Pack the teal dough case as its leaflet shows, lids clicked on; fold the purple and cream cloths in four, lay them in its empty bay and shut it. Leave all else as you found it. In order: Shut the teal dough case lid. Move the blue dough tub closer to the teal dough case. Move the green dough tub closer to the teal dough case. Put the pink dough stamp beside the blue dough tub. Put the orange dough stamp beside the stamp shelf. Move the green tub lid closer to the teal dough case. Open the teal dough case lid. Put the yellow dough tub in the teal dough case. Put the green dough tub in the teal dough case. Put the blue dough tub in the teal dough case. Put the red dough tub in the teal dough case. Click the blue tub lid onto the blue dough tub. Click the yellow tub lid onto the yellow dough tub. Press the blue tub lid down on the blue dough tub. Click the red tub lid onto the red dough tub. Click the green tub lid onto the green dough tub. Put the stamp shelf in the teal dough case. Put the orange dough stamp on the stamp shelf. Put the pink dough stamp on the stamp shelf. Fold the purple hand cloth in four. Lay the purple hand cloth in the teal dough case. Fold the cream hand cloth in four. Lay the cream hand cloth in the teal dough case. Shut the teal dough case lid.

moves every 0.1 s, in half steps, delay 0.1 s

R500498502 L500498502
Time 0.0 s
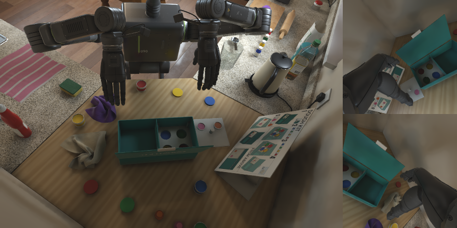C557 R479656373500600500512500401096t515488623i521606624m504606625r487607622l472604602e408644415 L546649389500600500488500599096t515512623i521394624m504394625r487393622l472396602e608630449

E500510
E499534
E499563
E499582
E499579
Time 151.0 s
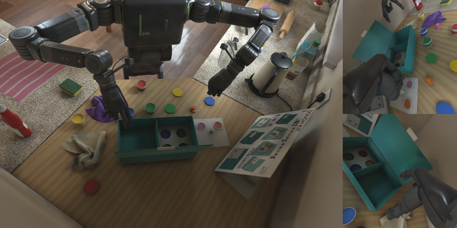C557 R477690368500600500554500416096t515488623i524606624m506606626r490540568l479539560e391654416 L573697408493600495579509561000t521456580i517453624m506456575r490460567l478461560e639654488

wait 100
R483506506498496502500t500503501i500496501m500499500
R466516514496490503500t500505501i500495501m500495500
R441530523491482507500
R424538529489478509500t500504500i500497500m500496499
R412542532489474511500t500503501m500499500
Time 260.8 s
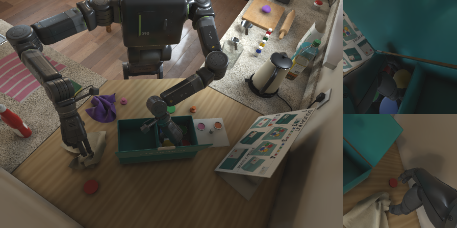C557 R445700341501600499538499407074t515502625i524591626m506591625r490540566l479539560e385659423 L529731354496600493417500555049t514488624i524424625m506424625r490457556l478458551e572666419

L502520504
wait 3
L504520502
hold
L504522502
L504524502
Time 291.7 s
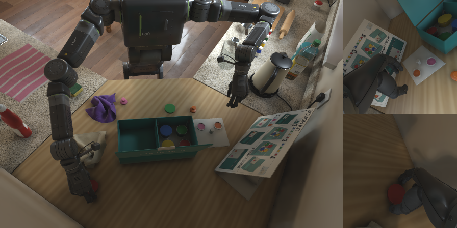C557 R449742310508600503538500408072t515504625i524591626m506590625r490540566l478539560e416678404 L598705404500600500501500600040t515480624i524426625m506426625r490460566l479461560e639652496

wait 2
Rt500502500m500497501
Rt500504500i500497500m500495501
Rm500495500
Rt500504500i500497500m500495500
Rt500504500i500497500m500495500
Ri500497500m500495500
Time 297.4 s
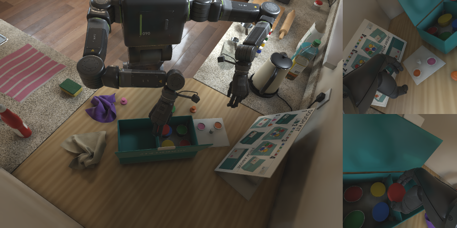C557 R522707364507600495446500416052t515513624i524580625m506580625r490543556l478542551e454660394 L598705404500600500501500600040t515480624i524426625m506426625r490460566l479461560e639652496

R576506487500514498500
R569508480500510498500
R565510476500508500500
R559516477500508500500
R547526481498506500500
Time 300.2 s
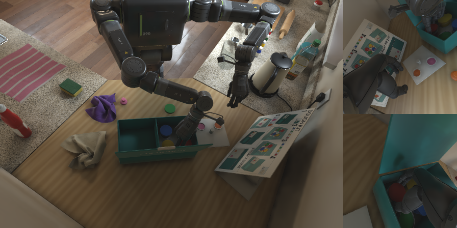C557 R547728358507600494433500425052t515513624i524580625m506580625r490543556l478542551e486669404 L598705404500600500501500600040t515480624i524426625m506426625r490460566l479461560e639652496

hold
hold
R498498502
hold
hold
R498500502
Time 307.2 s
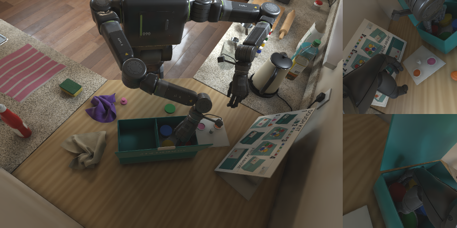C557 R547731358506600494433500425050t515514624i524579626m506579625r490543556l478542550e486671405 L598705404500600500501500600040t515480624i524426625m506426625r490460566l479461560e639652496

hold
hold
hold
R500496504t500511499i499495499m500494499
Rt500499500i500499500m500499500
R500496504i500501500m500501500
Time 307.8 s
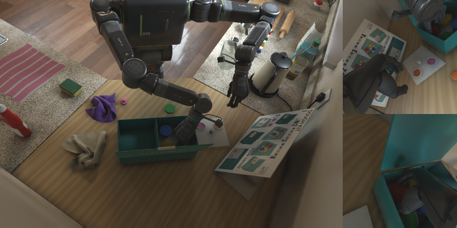C557 R547731358506600494433500425051t515513624i524579626m506579626r490543556l478542550e486671405 L598705404500600500501500600040t515480624i524426625m506426625r490460566l479461560e639652496

Rt500499500i500502500m500502500
Rt500499500i500502500m500502500
Rt500498500i500503500m500503500
Rt500496500i499505500m500504500r500498503l500498502
Rt500497500i499503500r500497504l500498505
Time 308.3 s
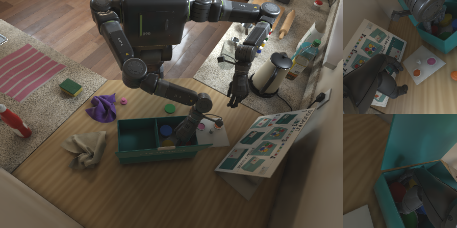C557 R548731358506600494433500425058t514510624i525583626m506583626r490543556l478542551e487671405 L598705404500600500501500600040t515480624i524426625m506426625r490460566l479461560e639652496

Rr500498507l500499504
Rt501500500m501501500l501499506
Rr500499503
Rr500500502
Rr500500502l500500502
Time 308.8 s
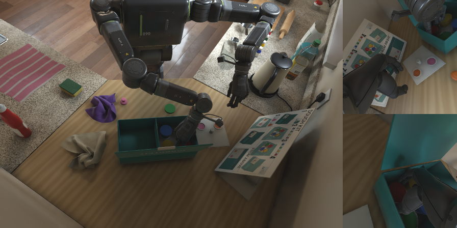C557 R548731358506600494433500425062t515508624i524586626m507585626r490540564l479539559e487671405 L598705404500600500501500600040t515480624i524426625m506426625r490460566l479461560e639652496

R498494502
R498490502r500500502
R498484502
R498478502e498482498
R498468502
R496458502
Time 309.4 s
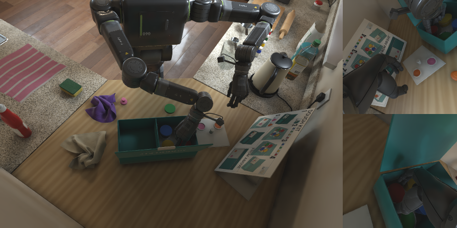C557 R548729358507600494433500425062t515508624i524586626m507585626r490540566l479539560e486670404 L598705404500600500501500600040t515480624i524426625m506426625r490460566l479461560e639652496

R496448503
R496434503
R495428509500498500500t500499500m500501500
R494430517500494500500
R490448529500484500500i500501500
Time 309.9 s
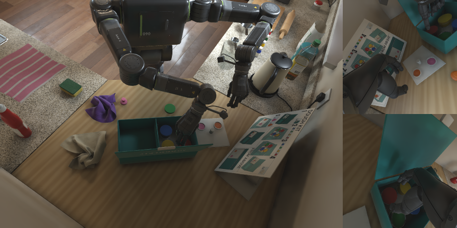C557 R547715359507600494434500425063t515508624i524586626m507586626r490540566l479539560e485663402 L598705404500600500501500600040t515480624i524426625m506426625r490460566l479461560e639652496

R487470543500474500500e454482480
R481488554500466500500t500499500i500502500m500501500e448488478
R479496560500462500500
R478498562502462500500t500498500m500502500
R480498562502462500500
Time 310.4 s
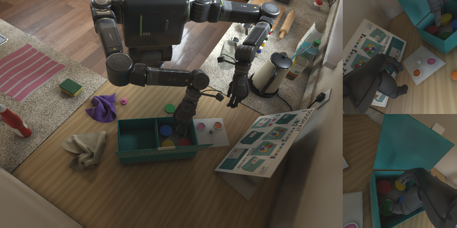C557 R544710370508600495454499411065t515507624i524587626m507587626r490540566l479539560e474659398 L598705404500600500501500600040t515480624i524426625m506426625r490460566l479461560e639652496

R480498562502462500500i500501500
R480498562500460500500t500499500
R481498560500462500500t500499500i500502500m500501500
R480498562500462500500t500499500e465496494
R478498562502462500500t500498500m500502500e463490493
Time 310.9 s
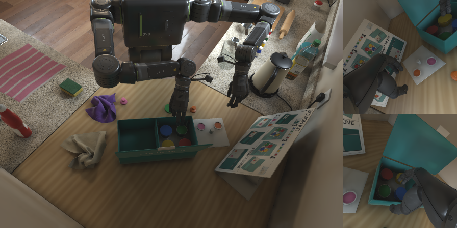C557 R540710384509600498483499401069t515505624i524589626m507588626r490540566l479539560e463660395 L598705404500600500501500600040t515480624i524426625m506426625r490460566l479461560e639652496

R478498562502460500500
R481500560500462500500i500501500
R481498560500462500500t500499500
R481502558500462500500t500499500i500502500m500501500
R482510552502460500500t500499500
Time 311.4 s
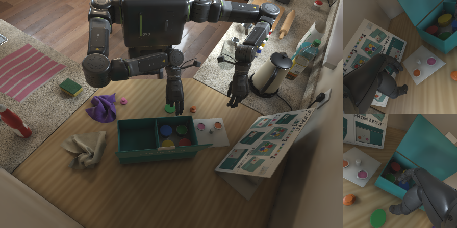C557 R536710398509600501515500401072t515503624i524590626m507590626r490540566l479539560e455659394 L598705405500600500501500600040t515480624i524426625m506426625r490460566l479461560e639653496

R484520546500466500500t500499500m500501500
R487532543500474500500
R489544539500480500500t500499500m500501500e490522501
R490552531502484500500e494526503
R491556523502488500500t500499500e494528503
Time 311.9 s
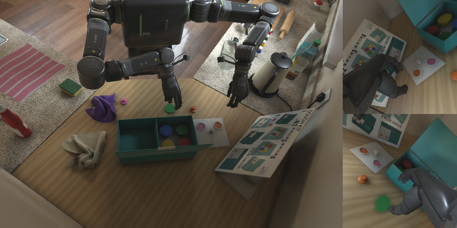C557 R533717408508600503538500407074t515502624i524591626m507591626r490540566l479539560e449662394 L598705405500600500501500600040t515480624i524426625m506426625r490460566l479461560e639652496

R491560521500490500500e496534503
R494554517500490498500
R494544515500492498500
R495528509500494500500
hold
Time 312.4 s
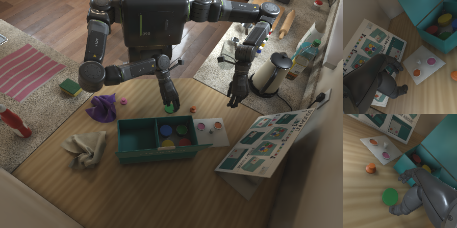C557 R532730413508600504545500411075t515502624i524591626m507592626r490540566l479539560e448669395 L598705405500600500501500600040t515480624i524426625m506426625r490460566l479461560e639652496

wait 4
R498498500
hold
hold
R498506500
R498516500t500502500i500499500m500499500
R498528500t500504500i499500500m500498500r500500499
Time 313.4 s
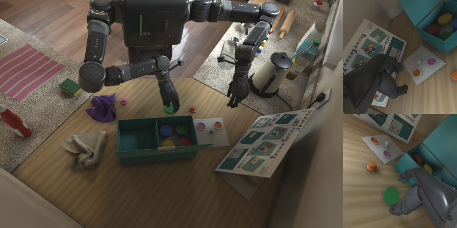C557 R532731413508600504546500411075t515502624i524591626m507592626r490540566l479539560e448670395 L598705405500600500501500600040t515480624i524426625m506426625r490460566l479461560e639652496

R500536500t500509500i499497500m499495499r500500497l500501498
R500536498t500501500i500501500m499500500r499500500l501500500e503518504
R500530500i500499500m499500500r500500501l500500501e504512502
R498520500m500501500l500500501
R498514502
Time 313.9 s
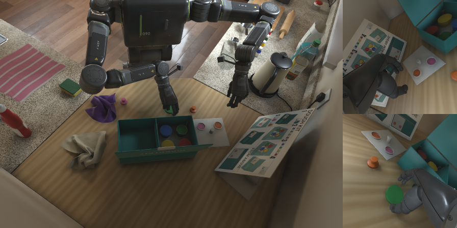C557 R532738412507600504546500411069t515506624i523591626m506589625r490540566l479539560e448674396 L598705405500600500501500600040t515480624i524426625m506426625r490460566l479461560e639652496

R498510500
R498510502
R498508502
hold
R498502500
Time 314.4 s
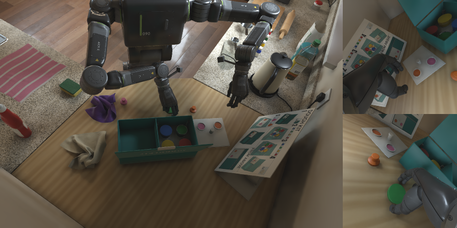C557 R532742412508600504546500411070t515505624i523590626m506589625r490540566l479539560e448676396 L598705405500600500501500600040t515480624i524426625m506426625r490460566l479461560e639652496

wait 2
Rm501501501
hold
Rt500505500i500497500m500495501
hold
Ri500497500
Rt500504500i500497500m500495500
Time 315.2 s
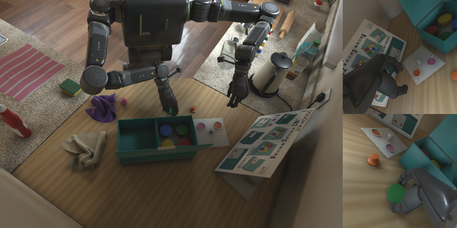C557 R533742412508600503546499411064t515509624i523587626m506587625r490540566l479539560e448677396 L598705405500600500501500600040t515480624i524426625m506426625r490460566l479461560e639652496

Rt500504500i500497500m500495500
Rt500504500i500496500m500495500
Rt500504500m500495500
Rt500504500i500496500m500495500
Rt500499500i501500500m500495500
Rt500501500m500499500
Rt500506500i500498500m500497500r500500499l500500499
Rt501513498i499495499m500495499r500500497l501500497
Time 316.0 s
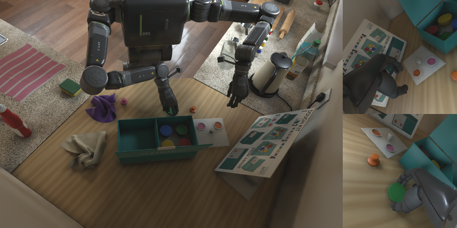C557 R533742412508600503546499411056t515512625i524583626m506583625r490540566l479539560e448677396 L598705405500600500501500600040t515480624i524426625m506426625r490460566l479461560e639652496

Rt501515498i499493499m500493499
Rt501513498r500500497l501500497
Rt500513498i499491499m500491499r500500497l500500498
Rr500500497l500500498
Rr500500497l500500498
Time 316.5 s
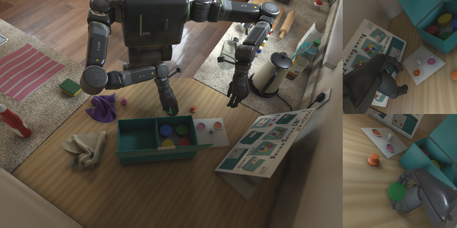C557 R533742412508600504546500411052t515516624i524582625m506583625r490540562l479539556e448677396 L598705405500600500501500600040t515480624i524426625m506426625r490460566l479461560e639652496

hold
Rt501514498i500493500r500501497l500501498
R496500503
R496494503
R496486502r499501499l500501498
R498472500
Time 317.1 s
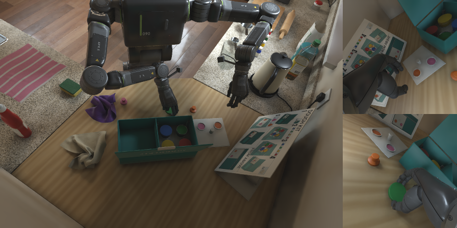C557 R532742412508600504546500411052t515515624i524582625m507582625r491541557l479540553e448677396 L598705405500600500501500600040t515480624i524426625m506426625r490460566l479461560e639652496

R498460500
R500442496500496498500r500501499l500501499e497462492
R503424488500492498500e493444489
R506408483500486500500
R509402479502484500500
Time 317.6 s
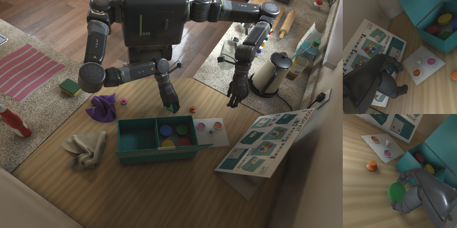C557 R533731411508600504548500412052t515515624i524582625m507582625r490542556l478542551e447670395 L598705405500600500501500600040t515480624i524426625m506426625r490460566l479461560e639652496

R512406471500482500500
R513416459500482500500
R517440442500482500500e484456500
R521464426500482500500e486470500
R524486416500480498500e492486501
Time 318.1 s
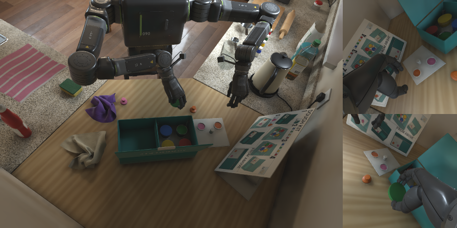C557 R536711403507600506560500420052t515515624i524582625m507582625r490542556l478542551e443656394 L598705405500600500501500600040t515480624i524426625m506426625r490460566l479461560e639652496

R524496414500480498500e500494500
R524496414500480498500
R524500418498482500500
R520512436498486500500
R513530457498490500500
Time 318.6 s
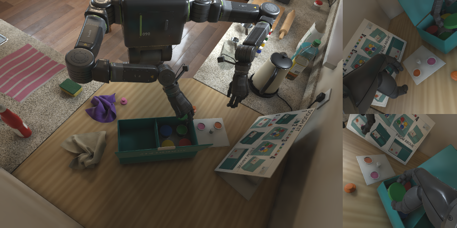C557 R542710383506600507572501430052t515515624i524582625m507582625r490542556l478542551e442654394 L598705404500600500501500600040t515480624i524426625m506426625r490460566l479461560e639652496

R504544480
R499548494
R496548502
R498544502
R498538502
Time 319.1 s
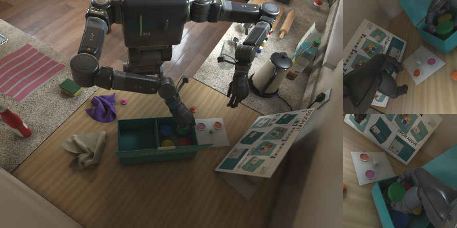C557 R544719377506600507575500433052t515515624i524582625m507582625r490542556l478542551e444660394 L598705404500600500501500600040t515480624i524426625m506426625r490460566l479461560e639652496

R498530502e506510501
R498520502e504504500
R498512502e504504500
R498506502
hold
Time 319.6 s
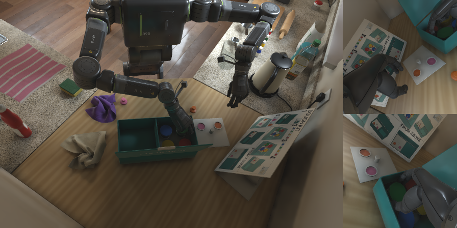C557 R544726377506600507575500433052t515515624i524582625m507582625r490542556l478542551e445663394 L598705404500600500501500600040t515480624i524426625m506426625r490460566l479461560e639652496

hold
Rt502514498i498492499r500501500
hold
R498500502
R498504502
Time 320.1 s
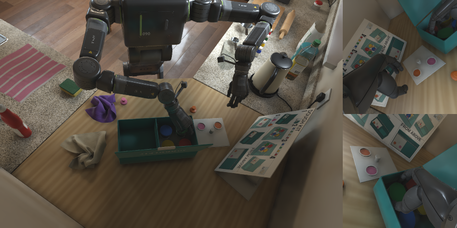C557 R544727377506600507574500433052t516515624i524581625m506582625r490543556l478542551e445664394 L598705404500600500501500600040t515480624i524426625m506426625r490460566l479461560e639652496

R498508502
R498510500
hold
hold
R498500502
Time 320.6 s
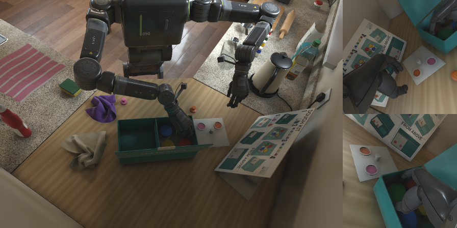C557 R544729377506600507574500433052t516515624i523581625m506582625r490543556l478542551e445665394 L598705404500600500501500600040t515480624i524426625m506426625r490460566l479461560e639652496

hold
Rt499515498i500493500
hold
hold
R498502502
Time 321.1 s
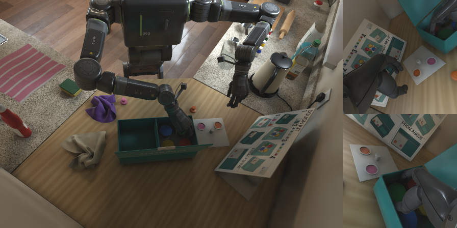C557 R544729377506600507575500433052t515515624i524581626m506582625r490543556l478542551e445665394 L598705404500600500501500600040t515480624i524426625m506426625r490460566l479461560e639652496

R498504502
R498504502
R496504502
hold
R496502502
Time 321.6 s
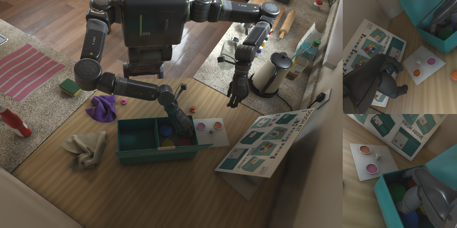C557 R544730377506600507575500433052t515515624i524581626m506582625r490543556l478542551e445666394 L598705404500600500501500600040t515480624i524426625m506426625r490460566l479461560e639652496

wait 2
R498502502t502525495i499488498m499487497r500500501l501499501
Rt504539489i498480497m499480495
R498504502t504542486i498479496m499479494
Rt504543486i497478496m500478494r500500499
Rt504543485l500501500
hold
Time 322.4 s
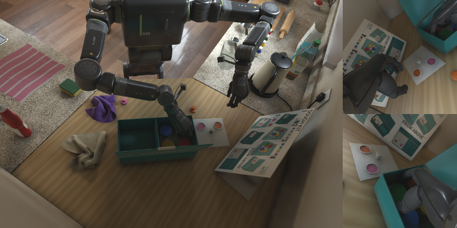C557 R544731377506600506575500433050t515516624i525580625m505581625r490543557l479541551e445666394 L598705405500600500501500600040t515480624i524426625m506426625r490460566l479461560e639652496

hold
R498506502
R498508502
R496510502502500500500
R496512500
hold
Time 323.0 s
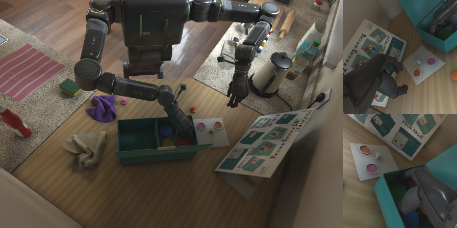C557 R545731377506600506575499433050t515516624i524580625m506581625r490543556l478542551e445667394 L598705405500600500501500600040t515480624i524426625m506426625r490460566l479461560e639652496

R496512502
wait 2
R496514502
R496516502
R496518502
hold
R496518502
hold
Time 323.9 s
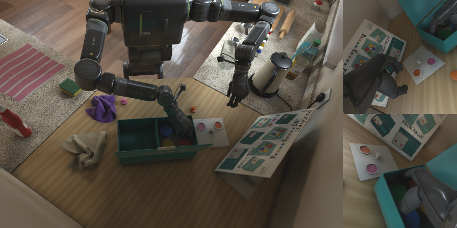C557 R545731377507600506575499433050t515516624i524580625m506581625r490543556l478542551e445667394 L598705405500600500501500600040t515480624i524426625m506426625r490460566l479461560e639652496

hold
hold
R496516502t502542486i498478496
R496518502
R496520502
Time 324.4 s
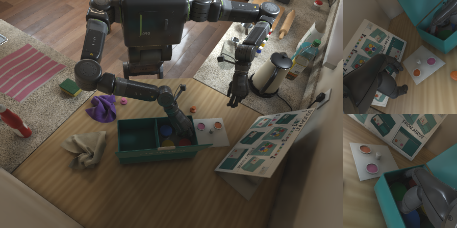C557 R545732377507600506575499433049t515516624i524580625m506581624r490543556l478542551e445667394 L598705405500600500501500600040t515480624i524426625m506426625r490460566l479461560e639652496

R496522502
hold
Rt504542485
hold
hold
R496520502
R496522502
R496524502
R496526502
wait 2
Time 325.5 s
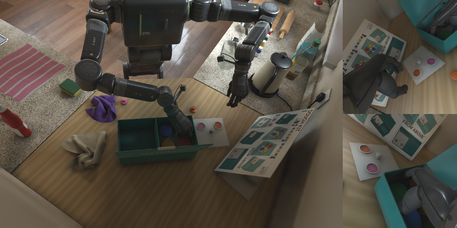C557 R545732377507600506575499433049t515516624i524579625m506580624r490543556l478542551e445668394 L598704405500600500501500600040t515480624i524426625m506426625r490460566l479461560e639652496

R494528501
R494530501
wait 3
R494522499t503540488i498481497m500481496
R494514501t503535491i498484498m500483497
R494508499t502531492i498486498m500485497
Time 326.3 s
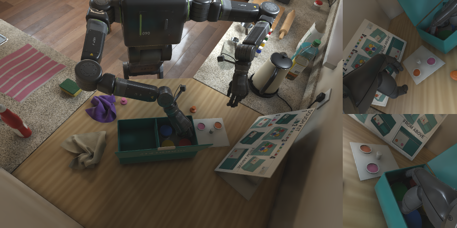C557 R545733377507600506575499434049t515516624i524579625m506580624r490543556l478542551e445668395 L598705405500600500501500600040t515480624i524426625m506426625r490460566l479461560e639652496

R496502502t502528493i498487498m500486497
R496496502t502526494i499488498m500487498
R496490502t501525495
R496484502t501524496i499489499m500488498
R496480502t501523496
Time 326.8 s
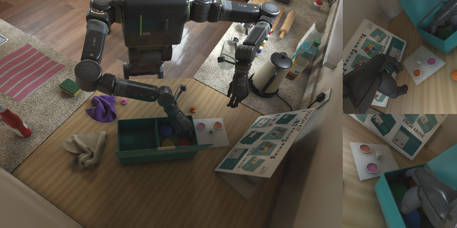C557 R545732377506600507575500433050t515516624i524580625m506581625r490543556l478542551e445668394 L598705404500600500501500600040t515480624i524426625m506426625r490460566l479461560e639652496

R498484502i498490499e500484498
Rt501522496
hold
hold
R498496502m500489498
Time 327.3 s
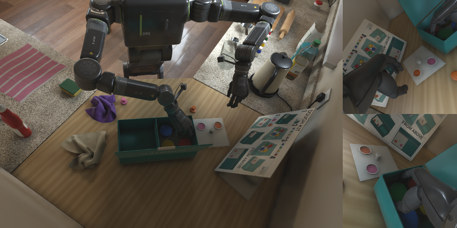C557 R544730377506600507575500433050t515515624i524580625m506581625r490543556l478542551e445665394 L598705404500600500501500600040t515480624i524426625m506426625r490460566l479461560e639652496

hold
hold
R498496504
hold
R498496502
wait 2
R498500502
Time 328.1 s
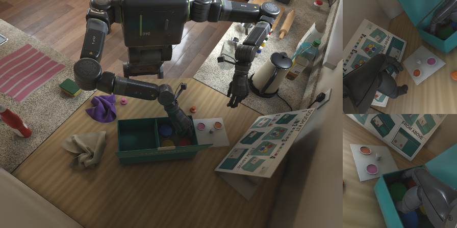C557 R544729377506600507575500433050t515515624i524580625m505581625r490543556l478542551e445665394 L598705404500600500501500600040t515480624i524426625m506426625r490460566l479461560e639652496

R498502502
R498504502
R498504502
hold
hold
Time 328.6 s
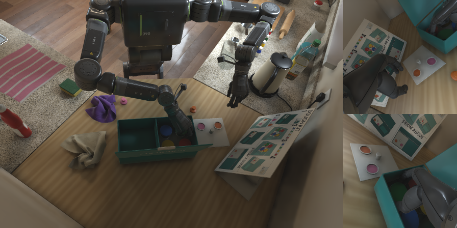C557 R544731377506600507575500433050t515516624i524580625m505581625r490543556l478542551e445666394 L598705404500600500501500600040t515480624i524426625m506426625r490460566l479461560e639652496

hold
R498500502
R498502502
R498504502
hold
R498500502
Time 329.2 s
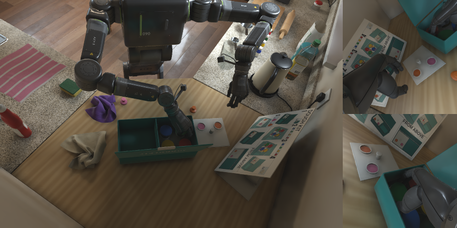C557 R545731377506600507575500433050t515516624i524580625m505581625r490543556l478542551e445666394 L598705404500600500501500600040t515480624i524426625m506426625r490460566l479461560e639652496

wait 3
R498496500t500516497i499493499m501491498
Rt500505500i500498500m500497500
Rt500499500i500501500m500501500
Rt500499500i500501500
Rt500499500i500502500m500502500
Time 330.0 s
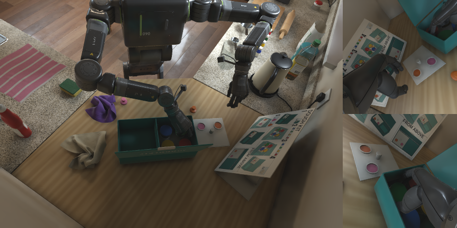C557 R545732377506600507575500433053t515514625i524580626m505582625r490543556l478542551e446667394 L598705404500600500501500600040t515480624i524426625m506426625r490460566l479461560e639652496

Rt500498500i500502500m500502500
Rt500494500i500505500m500505500r500499501l500499501
Rr500498504l500500503
Rt500497500i500502500m501501500r500499503l500499504
Rr500499507
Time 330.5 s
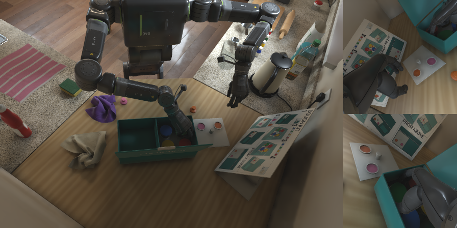C557 R545731377506600507575500433063t515508625i524586626m506587625r490542558l478541552e446667394 L598705404500600500501500600040t515480624i524426625m506426625r490460566l479461560e639652496

Rl501497504
Rl501498503
Rr500500502l501499503
hold
Rr500500501
Rl500500501
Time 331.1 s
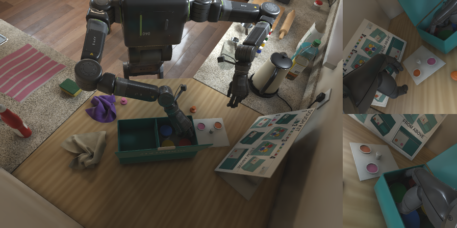C557 R545731377506600507575500433063t515508625i524586626m506586625r490541566l479539559e446667394 L598705404500600500501500600040t515480624i524426625m506426625r490460566l479461560e639652496

R498500500
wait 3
R498492504
R498488504
R498480502
R498474500
